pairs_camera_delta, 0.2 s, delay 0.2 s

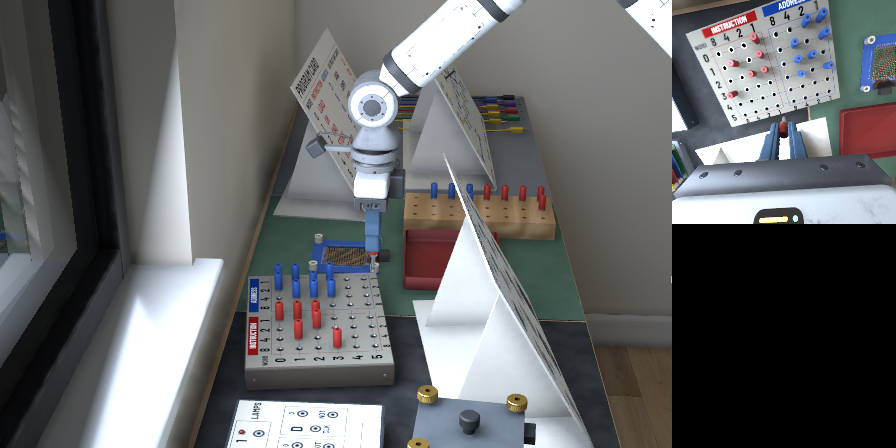R 56 25 1609, 0 90 43, 14 -43 89, 12. Base. Camera 880, 0 -90 -43

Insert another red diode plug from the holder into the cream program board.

position x=-25 y=+58 z=-67 rotation rx=-0.3 ry=-8.1 rz=-3.6 grip=-12 | base forward=+0 left=+0 turn_left=+0.0
